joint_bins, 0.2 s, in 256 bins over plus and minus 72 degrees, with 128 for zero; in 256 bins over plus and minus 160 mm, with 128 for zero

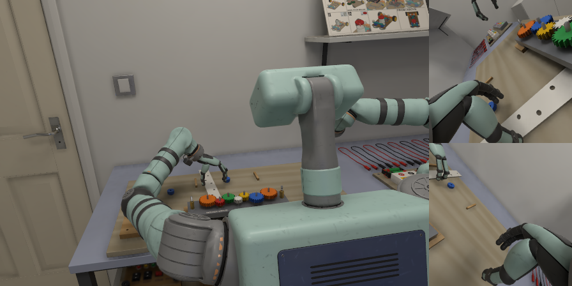R joints 118 85 -75 129 -129 96 -135, 499 -194 989, 0 0 -100, 100 -1 0, 46, tips 13 10 105, 20 69 105, 6 69 106. L joints 80 45 -34 72 124 -99 -14, 636 130 876, 0 -3 -100, -16 99 -3, 66, tips 13 0 104, 21 -78 106, 6 -79 105. Torso joints 124. Base. Camera -299 228 1382, 93 -11 -36, -14 -99 -6

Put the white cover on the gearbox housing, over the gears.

128 128 128 128 128 128 128 146 128 128 128 128 128 128 128 128 128 128 125 129 118 131 124 117 209 128 128 128 128 128 128 128 128 128 128 128 128 128
